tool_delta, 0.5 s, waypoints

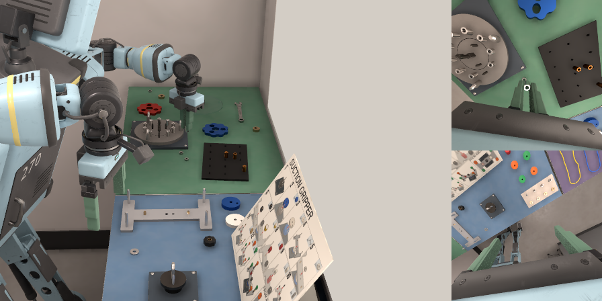R -192 657 931, 0 100 0, -23 0 -97, 110. L -90 947 1812, 1 100 0, 79 -1 -61, 12. Base. Camera 1047, 2 50 87, 100 -4 0

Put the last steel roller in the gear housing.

R500500500500500500500 L482397512502500494488 B500500500
